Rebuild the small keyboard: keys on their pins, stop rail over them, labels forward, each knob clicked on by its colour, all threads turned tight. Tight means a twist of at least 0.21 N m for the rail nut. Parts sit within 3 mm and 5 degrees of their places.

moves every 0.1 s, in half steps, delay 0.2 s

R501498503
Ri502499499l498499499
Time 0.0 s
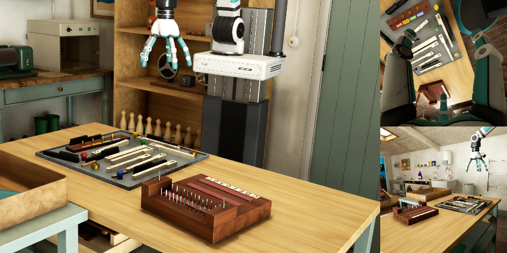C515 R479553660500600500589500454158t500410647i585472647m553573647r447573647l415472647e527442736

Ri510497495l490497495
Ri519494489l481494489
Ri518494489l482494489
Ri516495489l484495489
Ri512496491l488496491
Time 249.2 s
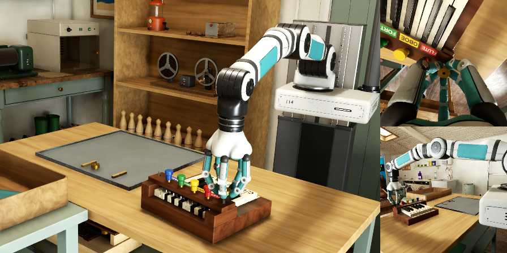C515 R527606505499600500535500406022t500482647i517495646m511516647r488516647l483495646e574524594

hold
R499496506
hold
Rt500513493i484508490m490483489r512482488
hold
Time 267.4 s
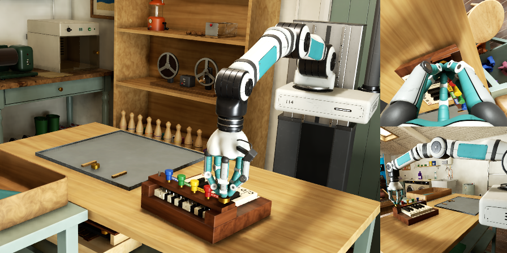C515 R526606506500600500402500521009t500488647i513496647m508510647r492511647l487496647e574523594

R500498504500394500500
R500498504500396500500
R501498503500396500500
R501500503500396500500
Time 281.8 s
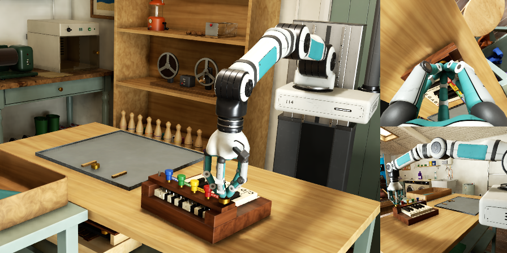C515 R526606506500600500408500538010t500488647i512496647m508511647r492510647l488496647e574523594

R500500504500394500500
R500498504500394500500
R499498502500396500500
R499498502500396500500
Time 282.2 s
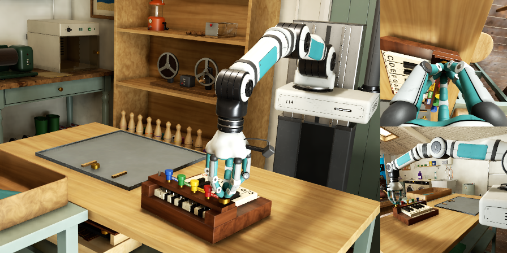C515 R526607506500600500405500470009t500488647i512496647m508510647r492510647l488496647e574523594

R500498504500396500500
R500498504500396500500
R501498503500394500500
R501498503500394500500
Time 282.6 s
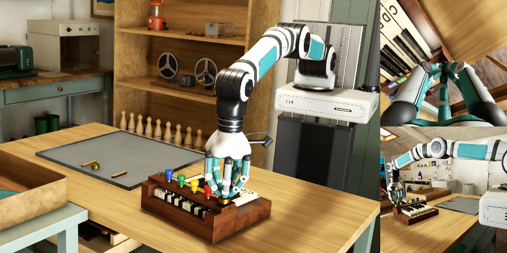C515 R526606506500600500464500407009t500488647i512496647m508510647r492510647l488496647e574523594

R501498503500396500500
R500498504500396500500
R500498504500394500500
R500498504500394500500
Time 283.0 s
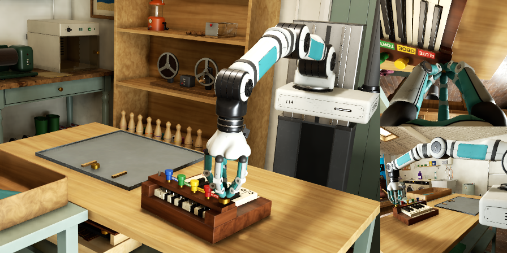C515 R526606506500600500541500409009t500488647i512496647m508510647r492510647l488496647e574523594

R501498503500396500500
R501498503500396500500
R501498503500394500500
R500498504499394502500
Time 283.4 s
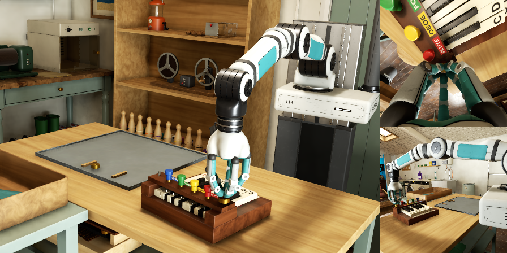C515 R527606506500600500594500466009t500488647i512496647m508510647r492510647l488496647e574524594

R500498504499396502500
R499498502500396500500
R499498502500396500500
R500498504500398500500
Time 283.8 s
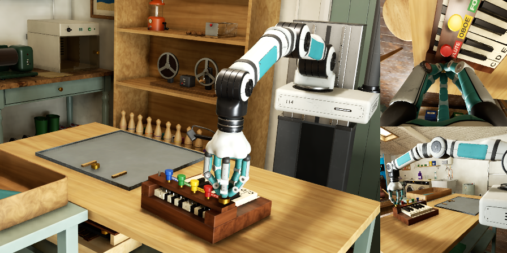C515 R526606506500600500594500534009t500488647i512496647m508510647r492510647l488496647e574524594

R500496504500430500500
R501498503500472500500
hold
hold
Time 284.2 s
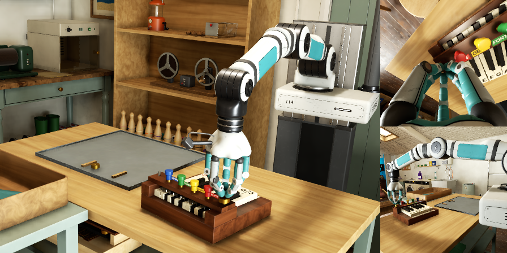C515 R526606506500600500565500576009t500488647i512496647m508510647r492510647l488496647e574524594

R501528507
R501552507498508499500
R501546507500544500500
R501546507504584497500
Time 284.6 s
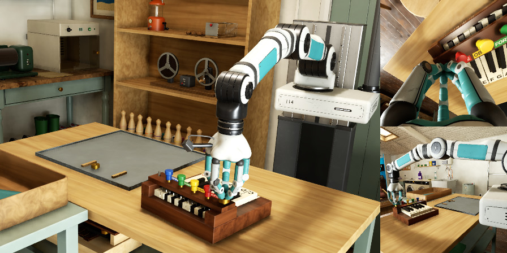C515 R527608506499600498570502572007t500488646i511496646m507509646r493510646l488496646e574524594

R501546507502602496500t500499501i500500501m501501501r500500501
R501546507502606496500
R501546507504608497500l500499501
R501546507504608497500r500500501
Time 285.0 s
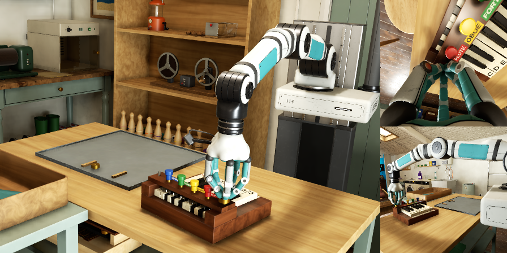C515 R526608506499600498599501515007t500489646i511497646m506509646r493510646l488497646e574524594

R503546508502606496500t500498501m502501502
R503546508502606496500i501499502m502502502
R501546507504608497500r500500502
R501546507504608497500
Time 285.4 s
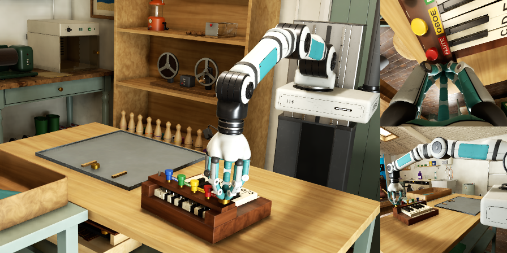C515 R526608506499600498573500432007t500489646i511497646m506509646r493510646l489497646e574524594

R501546507502606496500t500497502
R503546508502606496500i502499502r499501501l499499501
R503546508502606496500
R503546508504606497500r498501501
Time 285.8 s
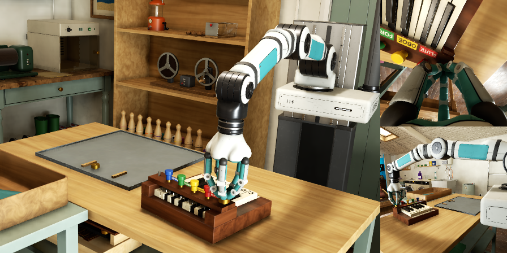C515 R526608506499600498512498401007t500488646i511496646m507509646r494509647l489497646e574524594

R503546508504608497500i503499502m502502502
R503546508502608496500l499498501
R503546508502606496500
R504546506502606496500l498498501
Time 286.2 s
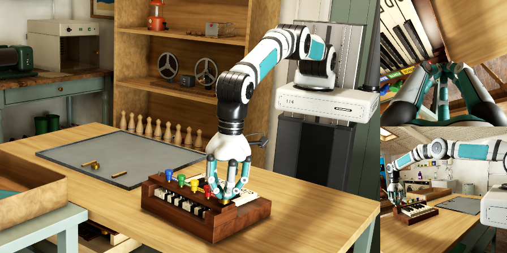C515 R526608506499600498437498422007t500489646i511497646m507510647r494510647l489497646e574524594

R504546506502606496500t500496502i504498502m502503502r497501501
R504546506502606496500
R504546506502608496500l498498502
R504546506504608497500
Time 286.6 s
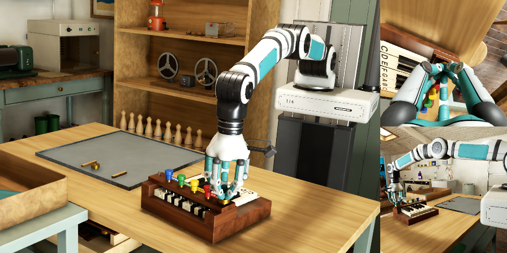C515 R526608506499600498400499500007t500488646i511496646m507509646r493510646l489497646e574524594

R504546506504606497500t500496503r497501502
R502546505502606496500
R502546505502606496500l498497502
R502546505504608497500i502499501
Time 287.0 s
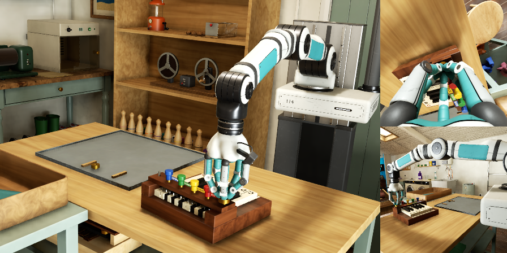C515 R526608506500600498430501571007t500489647i511496647m507509646r494510646l489497646e574525594

R502546505503608499500t500495502r496502502l497497502
R502546505503606499500m501504502
R502546505502606496500i502501501r495501502
R502546505502580496500m499506502r494500502
